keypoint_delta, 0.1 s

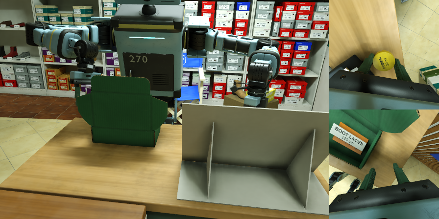R -308 372 987, -3 96 -27, -78 -19 -59, 50. L 354 435 955, 1 100 -1, 60 0 80, 56. Base. Camera 494, 1 37 93, 100 -2 0

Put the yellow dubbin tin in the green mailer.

R499500500501500500501501500 L463461500494500496506500502 B500500500
